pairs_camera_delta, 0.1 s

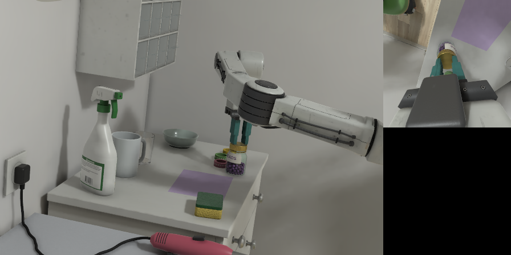R 140 35 1873, -12 96 24, -93 -2 -37, 26. Camera 576, 12 -96 -24

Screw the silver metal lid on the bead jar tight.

position x=+11 y=-27 z=-12 rotation rx=+0.0 ry=+0.5 rz=+0.1 grip=+40
